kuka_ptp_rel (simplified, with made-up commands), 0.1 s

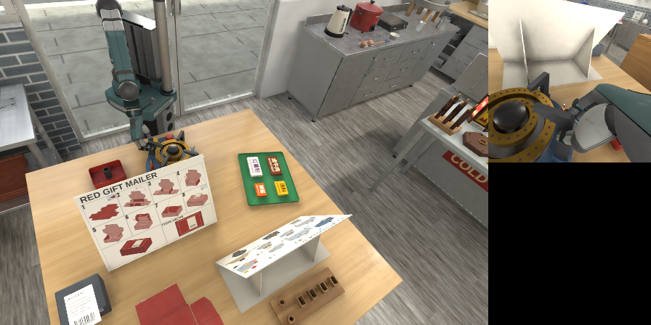R joints -47 3 123 15 47, 371 391 120, -21 42 -88, 97 20 -14, 6, tips 15 36 124, 24 57 126, 6 57 125. Torso joints 475. Base. Camera 980 984 1007, -63 -17 -76, -41 90 13

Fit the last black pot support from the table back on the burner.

PTP_REL {A1 -0.08, A2 -0.19, A3 0.19, A4 -0.02, A5 0.06}
GRIP(0.0)
